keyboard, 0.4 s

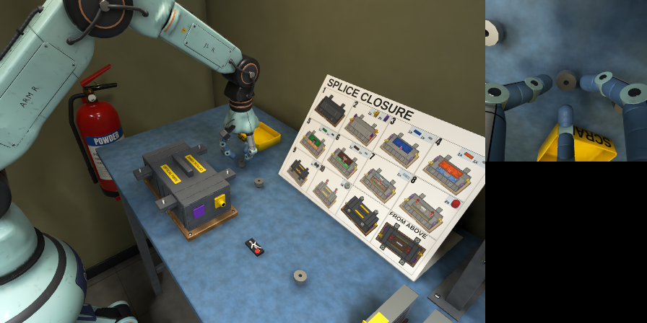R -15 532 747, -1 100 0, -55 0 84, 35, tips 0 -25 146, 22 13 146, -22 13 146. Base. Camera 581, -1 60 80, 100 2 0

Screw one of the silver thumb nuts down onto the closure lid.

> f13
